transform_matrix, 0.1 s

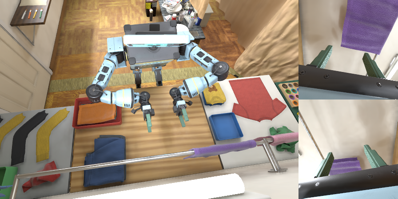R 633 -105 1023, 99 0 13, 13 -1 -99, 76. L 635 108 1020, 99 0 12, -12 0 99, 77. Base. Camera 837 -161 1835, -43 9 -90, 17 99 2
right matrix: 0.000 0.128 0.992 0.633 -1.000 -0.006 0.001 -0.105 0.006 -0.992 0.128 1.023; gripper: 0.076
left matrix: -0.002 -0.121 0.993 0.635 1.000 0.000 0.002 0.108 -0.001 0.993 0.121 1.020; gripper: 0.077
base: 0.000 0.000 0.000

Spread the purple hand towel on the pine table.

left matrix: -0.002 -0.121 0.993 0.634 1.000 0.001 0.002 0.108 -0.001 0.993 0.121 1.021
base: 0.011 0.032 0.001
